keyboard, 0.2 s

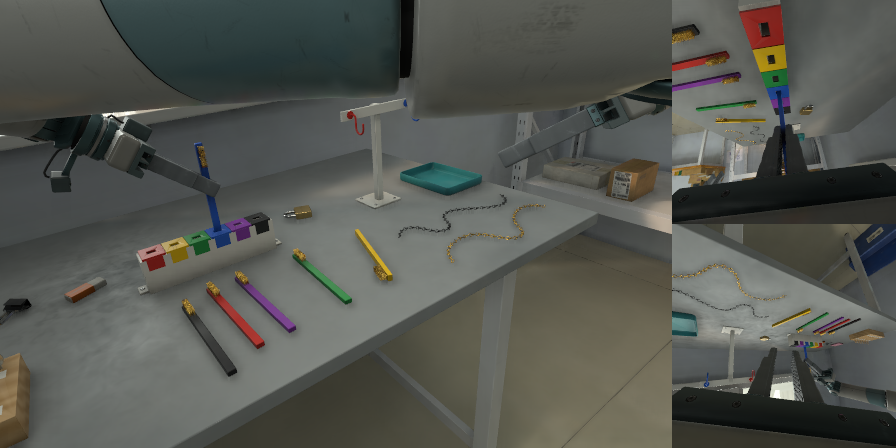R 241 189 589, -81 50 31, -47 -22 -86, 26. L -236 222 663, 64 64 43, -56 -1 83, 7. Camera 369, -4 42 90, 100 9 0

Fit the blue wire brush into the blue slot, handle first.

L> f5 s1 x7
